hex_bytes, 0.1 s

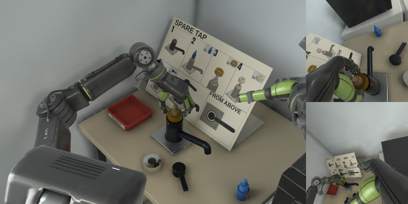R 205 490 558, -58 55 60, 79 22 57, 96, tips 15 -12 123, 21 106 124, 4 106 125, -13 107 122, -28 104 102. L 59 855 878, 0 100 0, -98 0 22, 45, tips 15 -17 124, 24 -75 125, 6 -78 125, -10 -40 66, -21 -39 60. Base. Camera 983, -1 68 73, 100 1 0

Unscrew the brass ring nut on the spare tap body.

8008008008008008000008008008008008008008008008008008008008008008008008008008018006C78AB7FF8378018017C18007F6818803800800800800800800800800800
